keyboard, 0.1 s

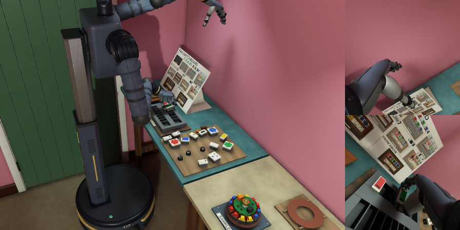R 11 983 1502, 24 96 -13, 88 -16 45, 36, tips 15 20 124, 24 72 125, 6 72 125, -10 43 56, -22 42 51. L 237 482 1551, 0 100 0, -91 0 -41, 96, tips 15 12 123, 21 -106 124, 4 -106 125, -13 -107 122, -28 -104 102. Base. Camera 1853, 2 57 82, 100 -3 0

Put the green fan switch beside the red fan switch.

R> a1 w1 x15
